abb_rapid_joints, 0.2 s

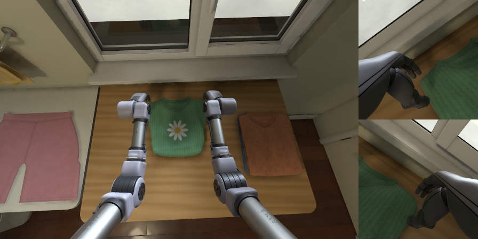R joints 21 -9 69 -1 -51 0, 613 -170 72, 4 11 -99, 100 5 4, 55, tips 15 12 124, 24 82 125, 5 82 125, -14 83 121, -36 82 109. L joints 21 -9 69 -2 -51 0, 611 164 73, 3 -11 -99, -100 6 -4, 55, tips 15 -12 125, 24 -82 125, 5 -82 125, -14 -82 121, -35 -82 109. Torso joints 619. Base. Camera 216 -2 866, 36 -1 -93, -4 -100 0
T_ROB_R: MoveAbsJ [21.2,-8.6,69.1,-1.3,-51.0,-0.3], vmax, fine, tool0;
T_ROB_R: g_MoveTo 55.4;
T_ROB_R: Set_thumb [15.0,11.7,124.4];
T_ROB_R: Set_index [23.7,82.3,125.1];
T_ROB_R: Set_middle [5.0,81.9,125.4];
T_ROB_R: Set_ring [-14.0,82.7,121.4];
T_ROB_R: Set_little [-35.5,82.5,109.4];
T_ROB_L: MoveAbsJ [21.1,-9.4,69.2,-2.4,-51.4,-0.3], vmax, fine, tool0;
T_ROB_L: g_MoveTo 55.0;
T_ROB_L: Set_thumb [15.2,-11.9,124.7];
T_ROB_L: Set_index [23.7,-81.8,125.4];
T_ROB_L: Set_middle [5.0,-82.0,125.4];
T_ROB_L: Set_ring [-13.9,-82.1,121.4];
T_ROB_L: Set_little [-35.5,-82.3,109.2];
Set_torso [618.6];
Set_base [0.0,0.0,0.0];

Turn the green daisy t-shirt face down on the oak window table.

T_ROB_R: MoveAbsJ [24.9,-8.7,61.8,-4.1,-48.7,2.8], vmax, fine, tool0;
T_ROB_R: g_MoveTo 56.9;
T_ROB_R: Set_thumb [15.0,11.1,124.4];
T_ROB_R: Set_index [23.6,82.2,125.1];
T_ROB_R: Set_middle [5.0,82.1,125.4];
T_ROB_R: Set_ring [-13.8,82.2,121.4];
T_ROB_R: Set_little [-35.3,82.6,109.4];
T_ROB_L: MoveAbsJ [24.7,-9.6,61.9,-5.4,-48.9,3.4], vmax, fine, tool0;
T_ROB_L: g_MoveTo 57.3;
T_ROB_L: Set_thumb [14.6,-10.4,124.7];
T_ROB_L: Set_index [23.6,-82.4,125.4];
T_ROB_L: Set_middle [5.0,-82.5,125.4];
T_ROB_L: Set_ring [-13.9,-82.3,121.4];
T_ROB_L: Set_little [-35.3,-82.4,109.2];
Set_base [0.0,-0.1,0.0];
